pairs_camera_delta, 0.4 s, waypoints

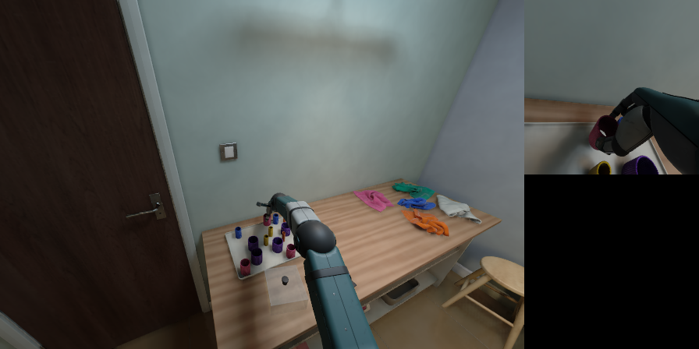R 30 236 989, -27 83 49, 19 -45 87, 24, tips 15 20 124, 15 73 125, 6 44 67. Base. Camera 1530, 0 -90 -44

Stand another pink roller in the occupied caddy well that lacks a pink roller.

position x=+51 y=-18 z=-64 rotation rx=+0.2 ry=+3.2 rz=+1.7 grip=-14 thumb thumb_x=+1 thumb_y=+11 thumb_z=-2 index index_x=+1 index_y=-10 index_z=-2 middle middle_x=+0 middle_y=+0 middle_z=-3 | base forward=+0 left=+0 turn_left=+0.0
